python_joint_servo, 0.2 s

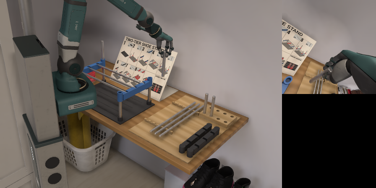R joints -1 4 123 13 0, 551 21 331, 6 0 -100, 100 1 6, 5, tips 15 36 124, 26 56 126, 5 56 125. Torso joints 698. Base. Camera -290 -1240 929, 43 76 -48, 88 -48 2
arm.servo_j([-0.011, 0.072, 2.148, 0.221, 0.005])
arm.gripper.move(0.005)
arm.move_thumb(0.015, 0.036, 0.124)
arm.move_index(0.026, 0.056, 0.126)
arm.move_middle(0.005, 0.056, 0.125)
torso.move(0.698)
base.move(0.000, 0.000, 0.000)

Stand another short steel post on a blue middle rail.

arm.servo_j([-0.106, 0.026, 2.212, 0.210, 0.014])
arm.gripper.move(0.000)
arm.move_thumb(0.019, 0.056, 0.116)
arm.move_index(0.021, 0.043, 0.121)
arm.move_middle(0.005, 0.047, 0.121)
